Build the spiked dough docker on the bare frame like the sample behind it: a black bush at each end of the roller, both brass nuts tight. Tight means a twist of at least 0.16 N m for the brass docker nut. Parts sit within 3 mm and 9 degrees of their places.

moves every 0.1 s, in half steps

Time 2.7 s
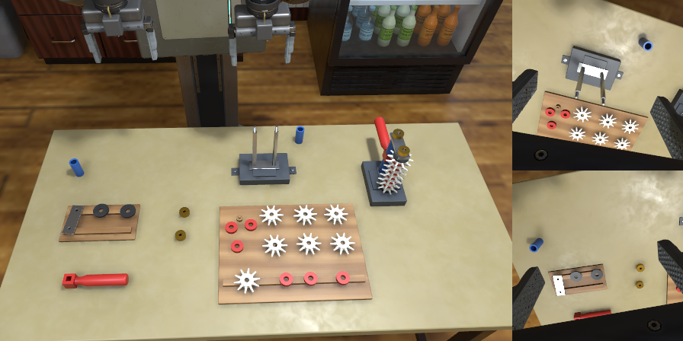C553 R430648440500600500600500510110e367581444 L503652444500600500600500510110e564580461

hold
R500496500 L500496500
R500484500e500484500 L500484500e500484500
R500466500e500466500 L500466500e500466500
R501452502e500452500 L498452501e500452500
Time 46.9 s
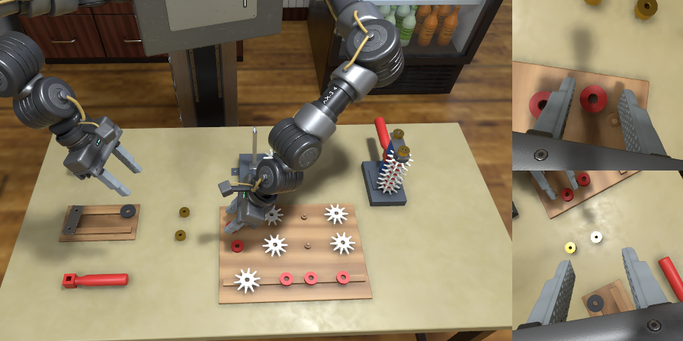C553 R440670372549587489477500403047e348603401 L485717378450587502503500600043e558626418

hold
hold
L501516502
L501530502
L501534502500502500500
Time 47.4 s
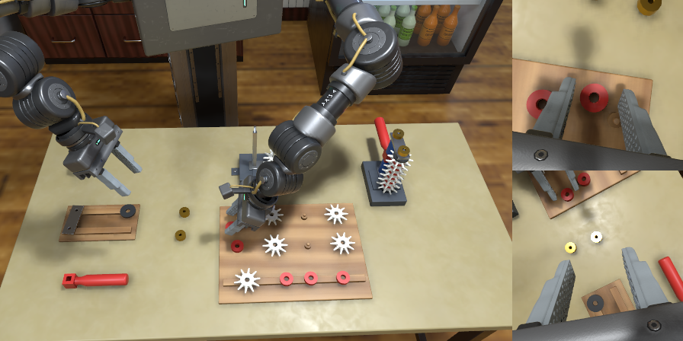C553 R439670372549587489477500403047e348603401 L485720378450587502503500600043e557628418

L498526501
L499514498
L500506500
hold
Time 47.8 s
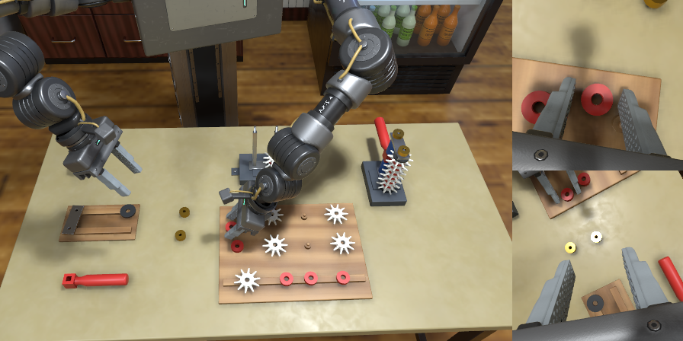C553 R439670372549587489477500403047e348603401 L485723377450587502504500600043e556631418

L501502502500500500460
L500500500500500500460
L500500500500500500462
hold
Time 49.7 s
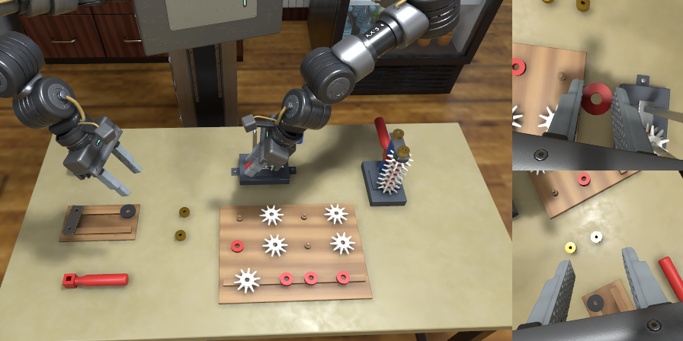C553 R439670372549587489477500403047e348603401 L498688399450587503506501600028e582604429

L547446582501504502500
L549452586
L548458584502504499500
L541478571
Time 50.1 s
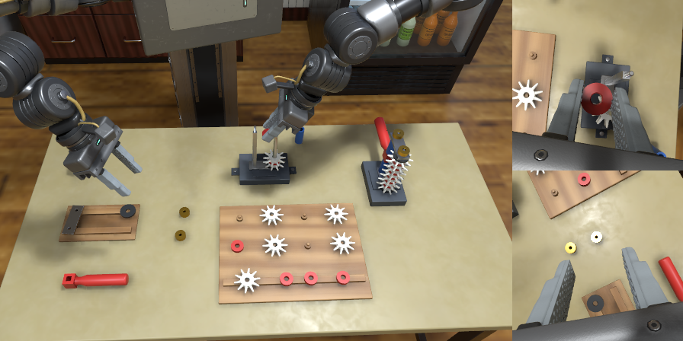C553 R440670372549587489477500403047e348603401 L508678416450587503508501600028e595597441

L531498554e533494536
L518514532503502500500e517502517
L507514510e505508504
L500508500e502506499
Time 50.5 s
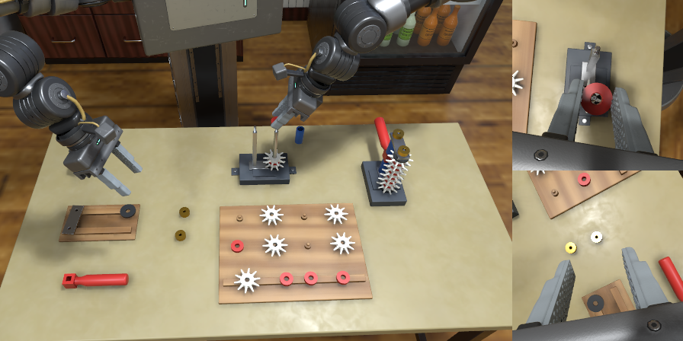C553 R440670372549587489477500403047e348603401 L512679423450586505510500600028e600597445

hold
hold
hold
L500510500
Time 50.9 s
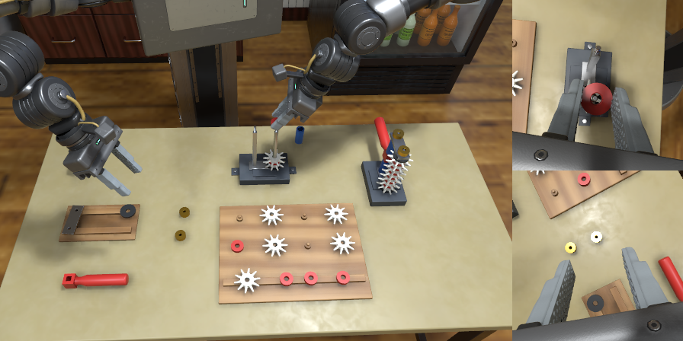C553 R439670372549587489477500403047e348603401 L512679423450586505510500600028e600597445

L500524500
L500540500
L500550500
L500560500
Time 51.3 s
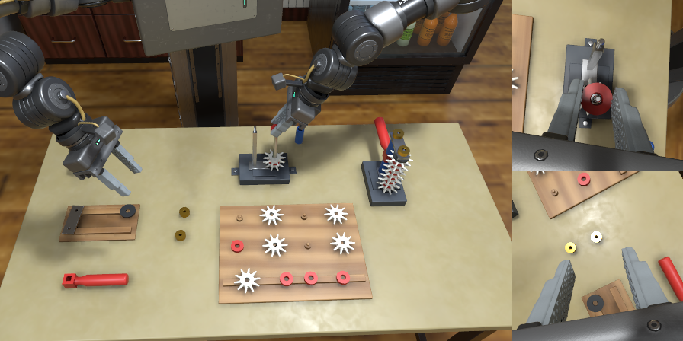C553 R439670372549587489477500403047e348603401 L512686423450586505510500600028e599603444

L501568502
L501576502e495552486
L500576500
L500568500
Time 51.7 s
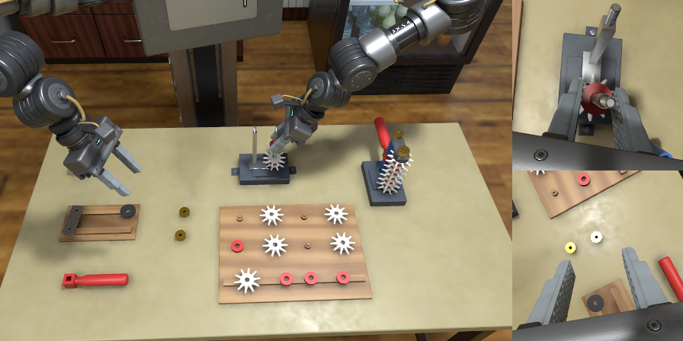C553 R439670372549587489477500403047e348603401 L512701423450586506510499599028e598613441

L500554500
L500536500
L500520500500500500515
L500508500500500500511
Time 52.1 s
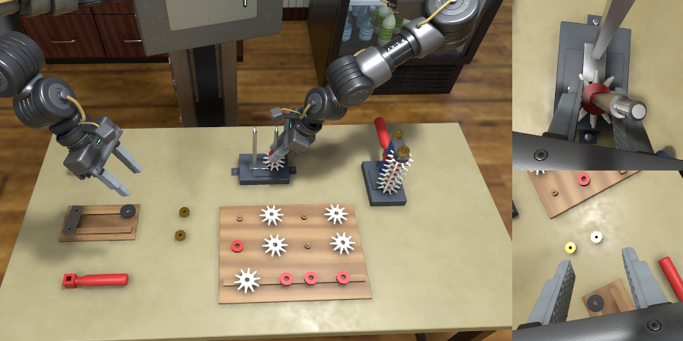C553 R440670372549587489477500403047e348603401 L512710423450586505510500599028e598620440

hold
hold
hold
hold
L501474502
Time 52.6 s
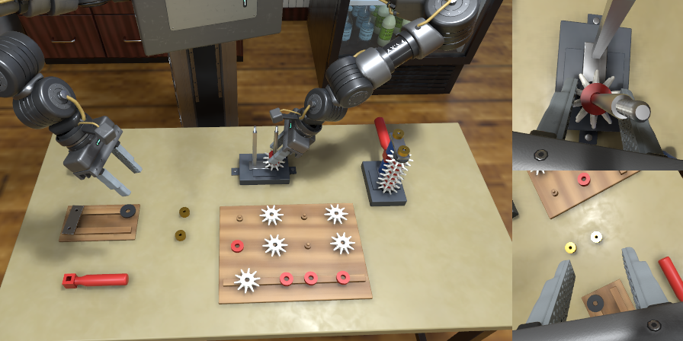C553 R439670372549587489477500403047e348603401 L512710423450586505510500599039e598620440

L500446500
L500412500
L498394501e509416516
L500382500e505406521
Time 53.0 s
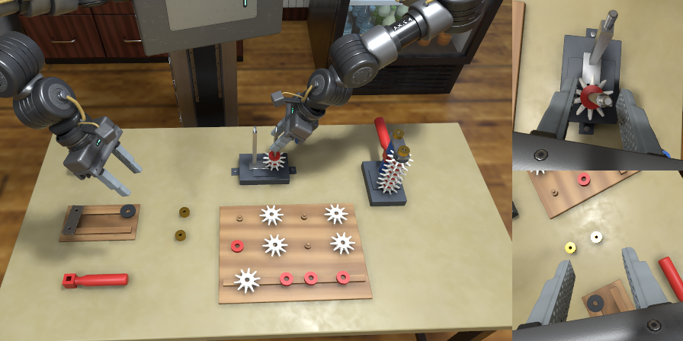C553 R440670372549587489477500403047e348603401 L512694423450586505510500600039e599609442

L500390493500500500531e501414522
L500424458500498500500
L499464420500496500500
L499502392502494499500
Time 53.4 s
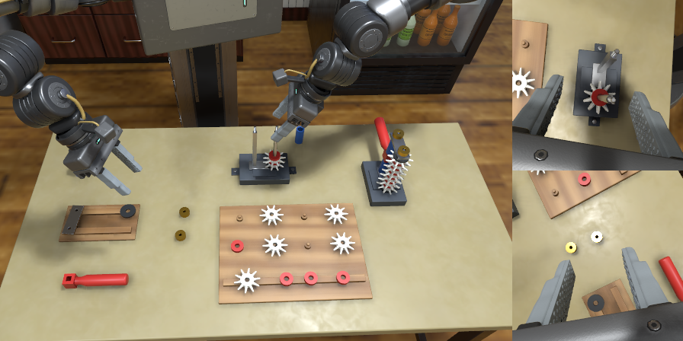C553 R439670373549587489477500403047e348603401 L512678415450587504508500600070e597597443

L499522382500494500500
L501534384500494500500
L501540388500494500500
L501548391500492500500
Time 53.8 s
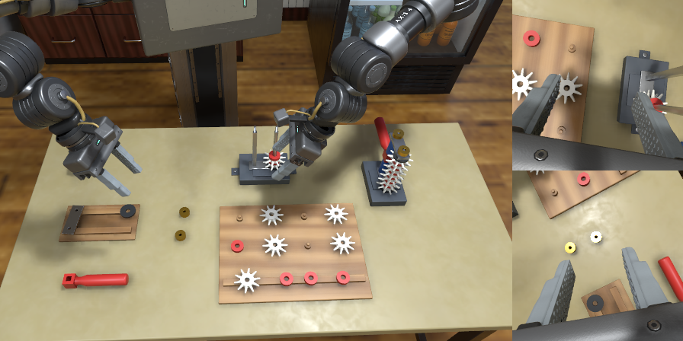C553 R439670372549587489477500403047e348603401 L512684392450586503504499600070e588601434

L500554394497492500500
L501566401497492500500
L500578411499494498500
L500594428499494498500
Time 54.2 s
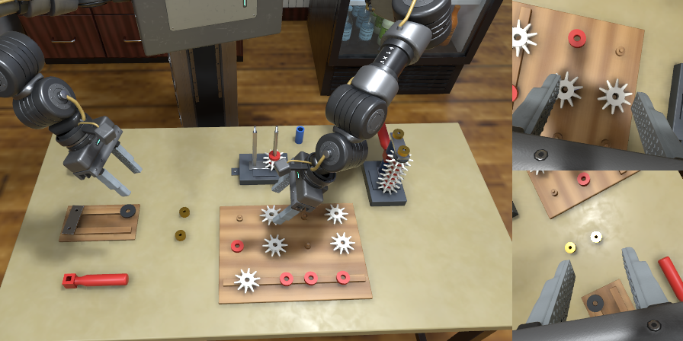C553 R439670372548587489477500403047e348603401 L512696372450586501500499600070e575611425

L500600446497494500500
L502592469497494500500
L501574484
L502544496
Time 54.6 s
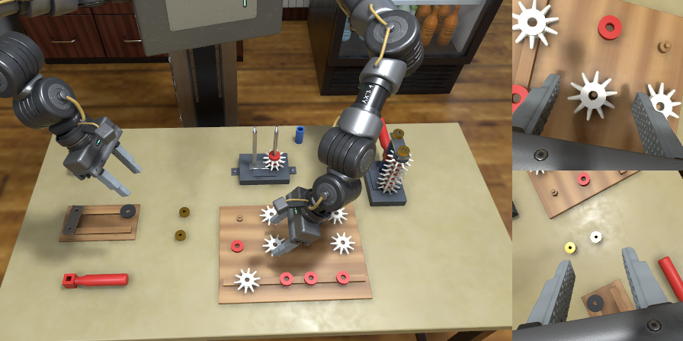C553 R440670372549587489477500403047e348603401 L512714364450587499497500600070e566624421

hold
hold
L498500501
hold
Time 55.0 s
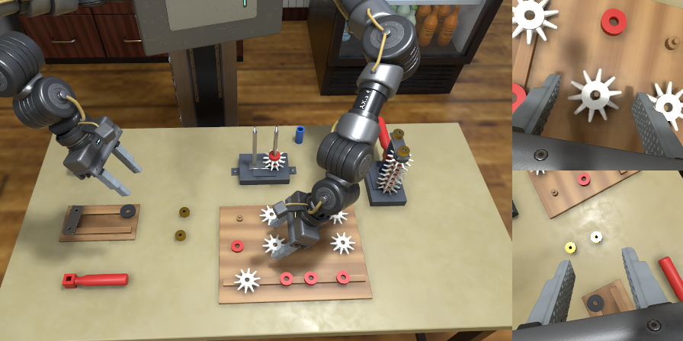C553 R439670372549587489477500403047e348603401 L512716364450587498496500600070e566626421

L500510500
L501526502
L500536503
L500532503
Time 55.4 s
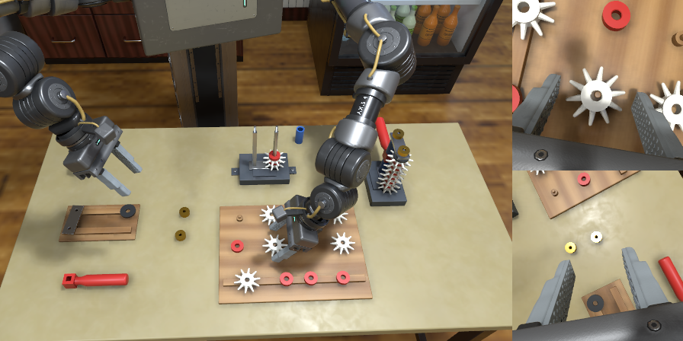C553 R439670372549587489477500403047e348603401 L511721364450587498496500600070e565629421

L501524502
L502512499500498500500
hold
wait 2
L501500502500500500460
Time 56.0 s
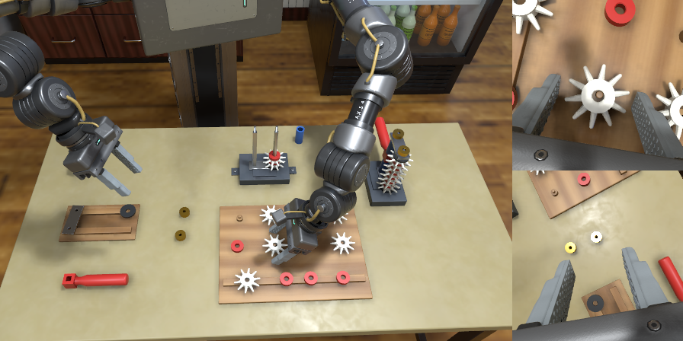C553 R439670372549587489477500403047e348603401 L512723364450587498496500600070e564631421

L501500502500500500460
L500500500500500500460
L500498500500500500460
L500500500500500500460
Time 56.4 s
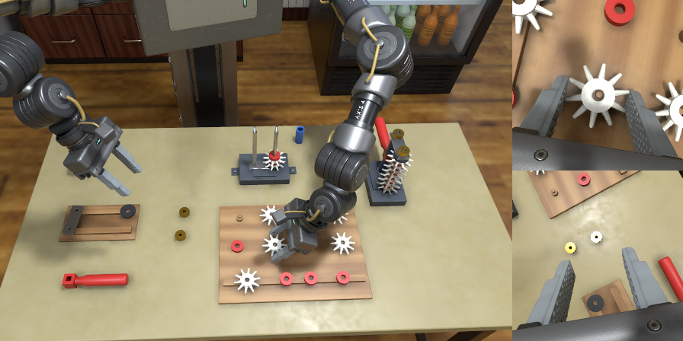C553 R439670372549587489477500403047e348603401 L512723364450587498496500600056e564631421

L500500500500500500490
L500500500500500500490
L500500500500500500490
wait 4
L501476502
L499450506
